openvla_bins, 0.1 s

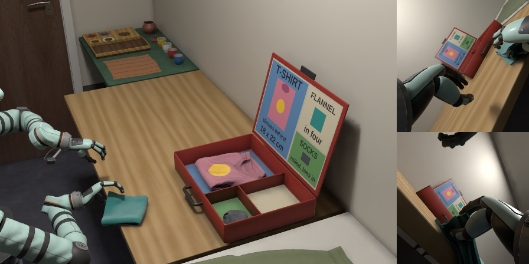R -267 212 1736, 88 33 34, 43 -86 -27, 37, tips 13 14 105, 18 64 105, 4 64 105. L -348 94 1825, 48 64 60, -87 42 26, 22, tips 13 -22 104, 18 -57 106, 3 -57 105. Base. Camera 1882, -2 -86 -51

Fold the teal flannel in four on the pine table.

128 127 128 128 128 128 117 128 128 128 128 128 128 128 128 128 128 128 128 128 128 128 71 128 128 128 128 128 128 128 128 128 128 128 128
